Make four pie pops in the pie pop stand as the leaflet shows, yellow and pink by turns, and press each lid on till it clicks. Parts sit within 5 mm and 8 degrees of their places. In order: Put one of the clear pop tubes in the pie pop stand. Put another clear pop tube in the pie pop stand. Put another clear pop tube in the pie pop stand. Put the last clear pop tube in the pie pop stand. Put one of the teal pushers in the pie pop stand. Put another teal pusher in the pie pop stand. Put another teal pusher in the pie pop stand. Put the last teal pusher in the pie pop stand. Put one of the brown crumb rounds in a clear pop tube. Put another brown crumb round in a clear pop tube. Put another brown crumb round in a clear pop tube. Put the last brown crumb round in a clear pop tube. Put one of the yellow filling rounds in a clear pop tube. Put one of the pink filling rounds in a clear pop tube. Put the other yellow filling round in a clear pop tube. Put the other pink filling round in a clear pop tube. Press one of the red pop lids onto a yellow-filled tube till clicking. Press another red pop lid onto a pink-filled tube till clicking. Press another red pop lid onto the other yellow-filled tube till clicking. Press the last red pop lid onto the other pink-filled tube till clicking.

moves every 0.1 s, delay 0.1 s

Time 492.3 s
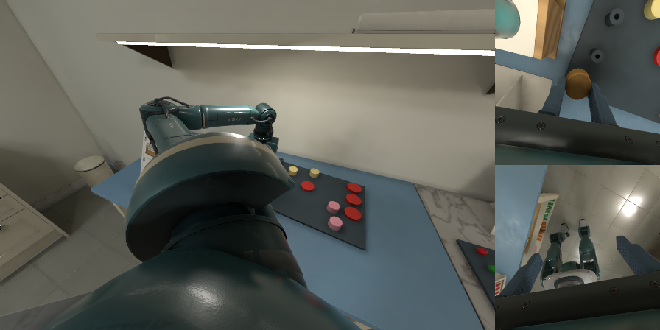C538 R579546213500600501526501403110e578504138 L512605383502600505595500470033e444545345 E575539

L470475535500491501500e496501497
L469480535500491500500
L470488535500491500500
L471496533501492501500
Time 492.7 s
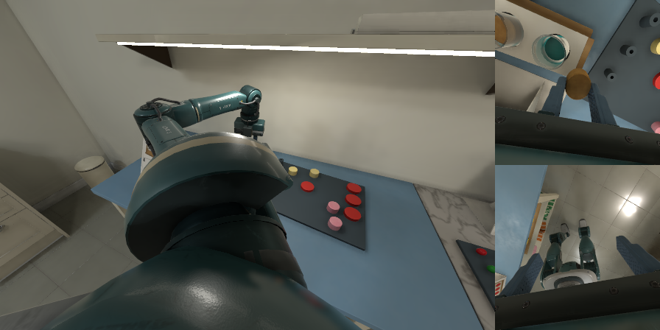C538 R579546213500600501526501403110e578504138 L500597397501600504598499482033e443545344 E575539

L479499525501494501500
L487500516501496500500
L495500507
L498500502
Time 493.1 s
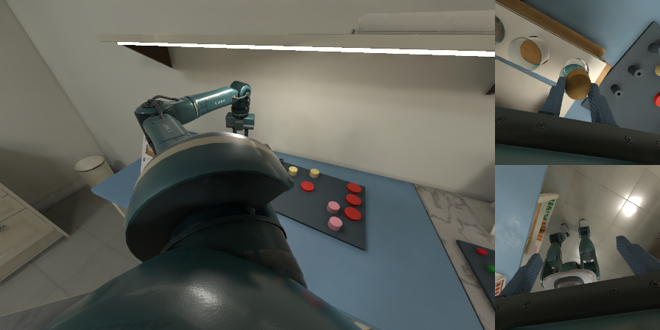C538 R579546213500600501526501403110e578504138 L493597405501600505599500489033e444545345 E575539

L500500500
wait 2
L499503498500500499500
L497506496499500498500e495505496
L497511497e496505497
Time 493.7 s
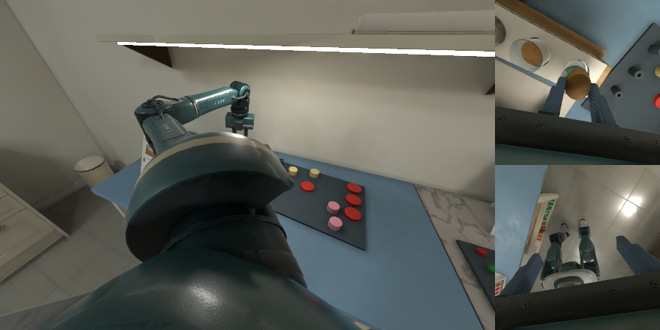C538 R579546213500600501526501403110e578505138 L493598405502600505599499489033e443545344 E575539

L498514498e498504498
L499511500
L500506500500500500523
hold
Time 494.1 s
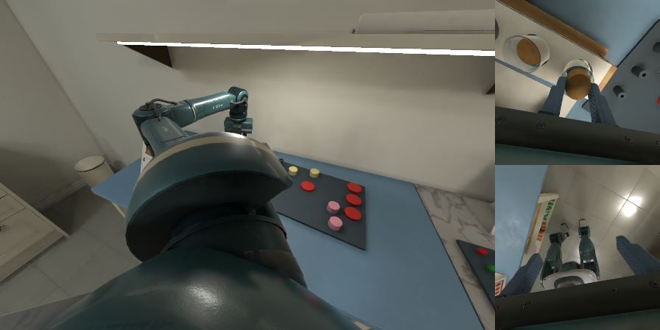C538 R579546213500600501526501403110e578504138 L492603404503600504599498489035e442546343 E575539

hold
hold
hold
hold
